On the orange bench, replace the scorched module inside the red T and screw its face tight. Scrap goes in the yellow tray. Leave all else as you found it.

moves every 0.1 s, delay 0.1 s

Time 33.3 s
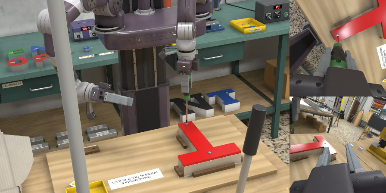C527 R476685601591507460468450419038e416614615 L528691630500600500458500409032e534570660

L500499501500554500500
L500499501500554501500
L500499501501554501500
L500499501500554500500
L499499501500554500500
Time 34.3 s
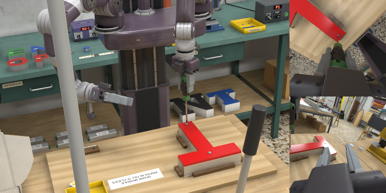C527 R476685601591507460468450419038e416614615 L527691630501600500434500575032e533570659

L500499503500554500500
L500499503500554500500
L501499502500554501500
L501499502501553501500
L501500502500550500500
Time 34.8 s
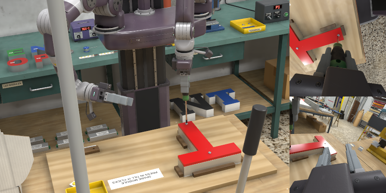C527 R476685601591507460468450419038e416614615 L527691630500600500538500593032e533570659

L501503502500532500500
L501506502
L501505501
L501502501499500500500
hold
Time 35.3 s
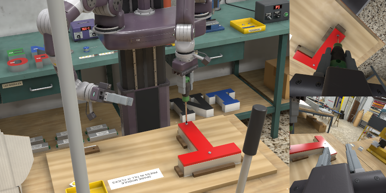C527 R476685601591507460468450420038e416614615 L527692631500600501569499572032e533571658

hold
L500502500499477500500
L500502500499455500500
L500502500499447500500
L501502500499446500500
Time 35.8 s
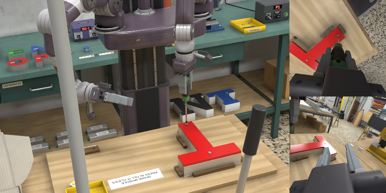C527 R476685601591507460468450419038e416614615 L527692631501600500535500594032e533571658

L501502500499445500500
L501502500499444500500
L501502500499445500500
L501502500499445500500
L502502500498445500500
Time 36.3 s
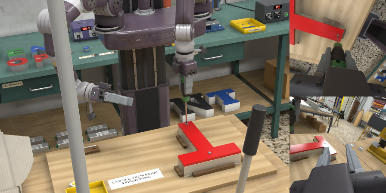C527 R476685601591507460468450419038e416614615 L527692630501600501449500586032e533571658

L502502500498445500500
L502502500498445500500
L502502500498445500500
L502502500498445500500
L502502500498445499500
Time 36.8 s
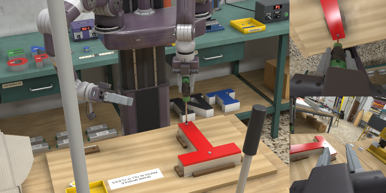C527 R476685601591507460468450420038e416614615 L527692630500600501400500503032e533571658

L502502500498445499500
L503502501498445499500
L503502501498445500500
L502502502499445499500
L502502502499445499500
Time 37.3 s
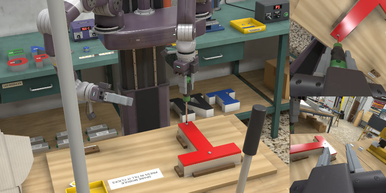C527 R476685601591507460468450420038e416614615 L528692630500600501443500418032e534571658

L502502502499445499500
L501502502499445499500
L501502502499445499500
L501502503499445499500
L501502502499449499500
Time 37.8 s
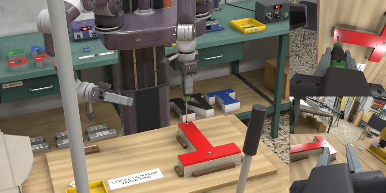C527 R476685601591507460468450420038e416614615 L528692631500600501548500412032e534571659

L500498502499467499500
L501495501499490500500
L502494501500519500500
L502497501500542500500
L501499501500552500500
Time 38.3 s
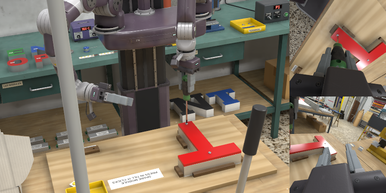C527 R476685601591507460468450419038e416614615 L528691631500600500569500427032e534570660

L501499501500553500500
L501499500500553501500
L500499500501554501500
L500499500501554500500
L501499500500554500500
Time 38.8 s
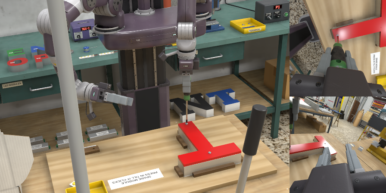C527 R476685601591507460468450419038e416614615 L528691630500600500477500403032e534570659

L501499500500554501500
L500499501500553501500
L499500501500553500500
L499500501500554500500
L500499501500554500500
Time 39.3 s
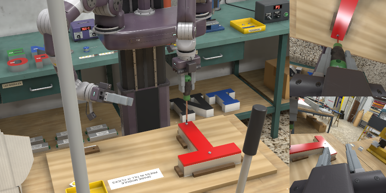C527 R476685601591507460468450419038e416614615 L528691630500600500406500466032e534570659

L500499501500554500500
L499499502500554500500
L499499502500554500500
L500499502500554500500
L500499502501554500500
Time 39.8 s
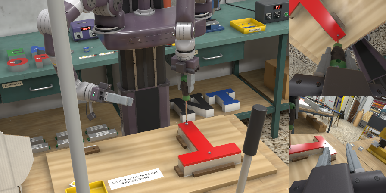C527 R476685601591507460468450419038e416614615 L527691630500600500421501561032e533570659

L500499502500553500500
L500499502500553501500
L501499503500554501500
L501499503500554500500
L501499502500554500500
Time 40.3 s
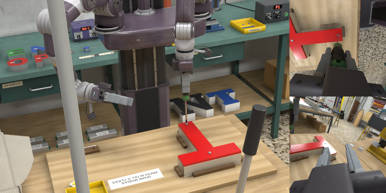C527 R476685601591507460468450419038e416614615 L527691630500600500508500600032e533570659

L501500502500550500500
L501503502500531500500
L501506502500512500500
L501505501
hold
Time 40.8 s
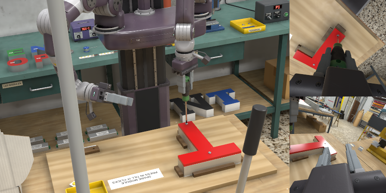C527 R476685601591507460468450419038e416614615 L527692631501600500570499572032e533571658

hold
hold
L501502501499477500500
L500502501499455500500
L500502500499446500500
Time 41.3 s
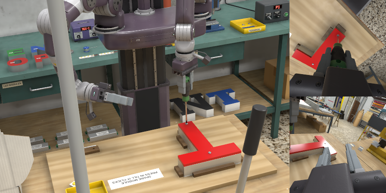C527 R476685601591507460468450419038e416614615 L527692631501600500561500580032e533571658

L501503500499445500500
L501503500499445500500
L501502500499445500500
L501503500499445500500
L502503500499445500500
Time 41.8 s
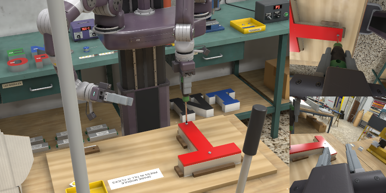C527 R476685601591507460468450420038e416614615 L527692630501600500467500594032e533571658

L502503500498445500500
L502502500498445500500
L502502500499445500500
L502502500499445500500
L502502501498445499500
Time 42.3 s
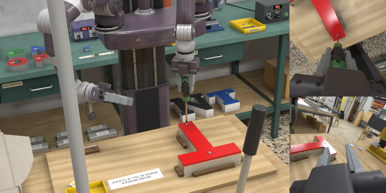C527 R476685601591507460468450420038e416614615 L527692630500600501403500523032e533571657

L502503501498445499500
L503503501498445500500
L503502502499445500500
L502502502499445499500
L501502502499445499500
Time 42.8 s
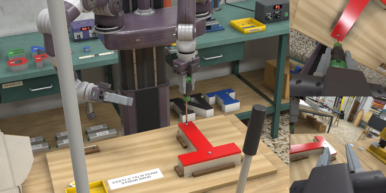C527 R476685601591507460468450420038e416614615 L528692630500600501428500431032e534571658

L501502502499445499500
L501503503499445499500
L501503503499445500500
L501502503499445500500
L501502502499445500500
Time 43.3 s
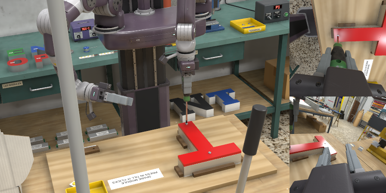C527 R476685601591507460468450420038e416614615 L528692631500600500519500402032e534571658

L500502502499448500500
L500498502499467500500
L500495502499491500500
L501494501500519500500
L502497501500542500500
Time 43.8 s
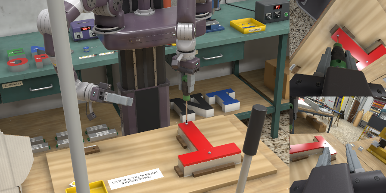C527 R476685601591507460468450419038e416614615 L528691631500600499576500435032e534570659

L502499501500552500500
L501499501500553500500
L501499500501553500500
L501500500501554500500
L501500500500554501500
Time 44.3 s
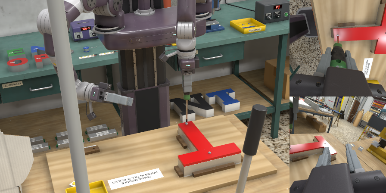C527 R476685601591507460468450419038e416614615 L528691631501600500498500400032e534569659

L500499500500554501500
L500498500500554500500
L500499500500554500500
L500499500500553500500
L499499501500553500500
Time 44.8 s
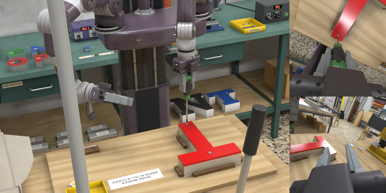C527 R476685601591507460468450419038e416614615 L528691630500600500414500449032e534570658

L499499501500554500500
L500499501500554500500
L500499502501554500500
L499500502501554500500
L499500502500554501500
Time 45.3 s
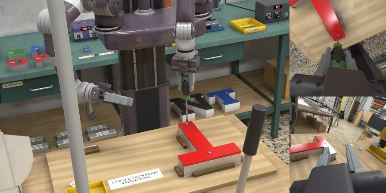C527 R476685601591507460468450419038e416614615 L527690630501600500410501544032e533569658

L500499502500553501500
L501499502500553500500
L500499503500554500500
L500499503500554500500
L501499503500554500500
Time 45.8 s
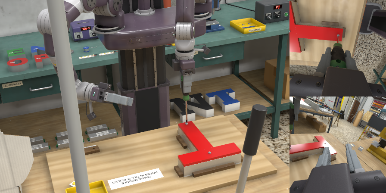C527 R476685601591507460468450419038e416614615 L527691630500600500488500599032e533569658

L501499503500554500500
L501500502500550501500
L501503502500531501500
L501506502500512500500
L501505501
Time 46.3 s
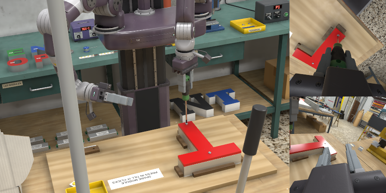C527 R476685601591507460468450419038e416614615 L527692631500600500569500572032e533570657

hold
hold
hold
L501502501500477500500
L500502501499455500500
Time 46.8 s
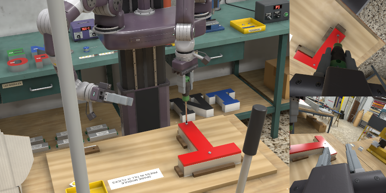C527 R476685601591507460468450420038e416614615 L527692631500600500570500571032e533570657

L500502500499446500500
L501502500499445500500
L501502500499445500500
L501502500499445500500
L501502500499445500500
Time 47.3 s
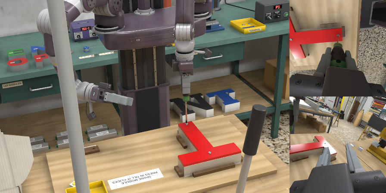C527 R476685601591507460468450420038e416614615 L527692630501600500476500597032e533570657

L502502500499445500500
L502502500499445500500
L502502500499445500500
L502502500498445500500
L502502501498445500500
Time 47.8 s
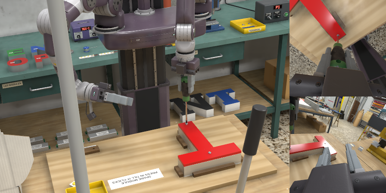C527 R476685601591507460468450419038e416614615 L527692630501600501409500542032e533571657

L502502501499445500500
L502503500499445499500
L502502501499445499500
L502502502498445499500
L502502502499445499500
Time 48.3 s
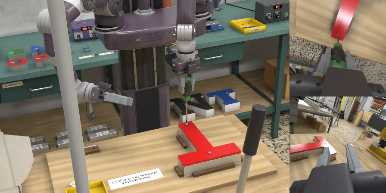C527 R476685601591507460468450420038e416614615 L528692630500600501416501446032e533571657

L502502502499445500500
L502502502499445500500
L501502502499445499500
L501502502499445499500
L501502503499445499500
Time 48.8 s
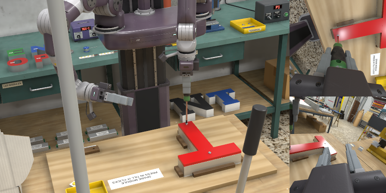C527 R476685601591507460468450419038e416614615 L528692631500600500500500400032e534570657

L501502502499445500500
L500502502499449500500
L500498502500467500500
L501495502500491500500
L501494501500519500500
